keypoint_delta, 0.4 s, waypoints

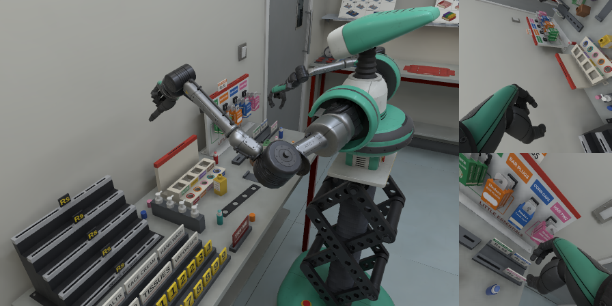R 221 687 1632, -3 99 13, -85 -10 52, 28, tips 15 26 124, 24 68 125, 6 68 125, -10 40 66, -21 39 60. L -242 425 971, -69 72 10, -15 -1 -99, 24, tips 15 -20 124, 15 -74 126, 6 -43 74, -10 -40 66, -21 -39 59. Base. Camera 1675, -2 51 86, 100 3 0

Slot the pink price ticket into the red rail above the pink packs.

R492586520507500506500498511t500500500i500500500m500500500r500500500l500500501 L500500500498501496500501505t500500500i500500499m500499500r500500499l500500500 B500500500
